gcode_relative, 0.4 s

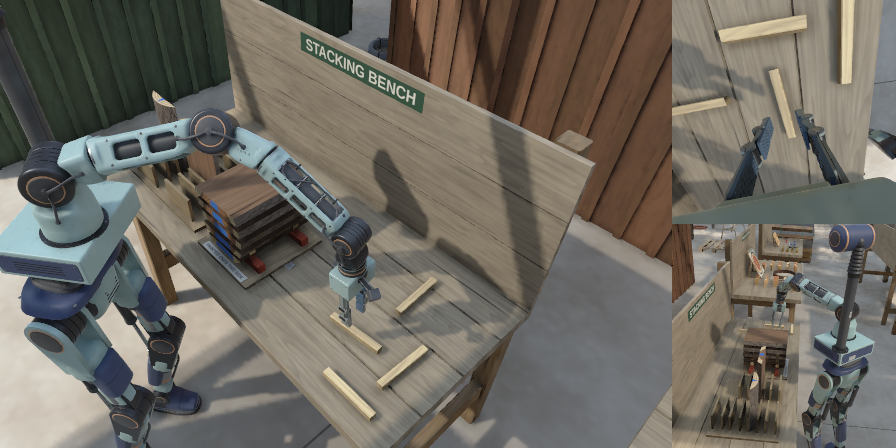R 679 21 91, 4 7 -100, -53 -84 -8, 41. Base. Camera 750 -768 1144, -11 72 -69, 99 16 1

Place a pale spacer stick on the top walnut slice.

G91 G1 X5.2 Y4.5 Z-12.9 A-2.6 B1.7 C0.2 S41.5
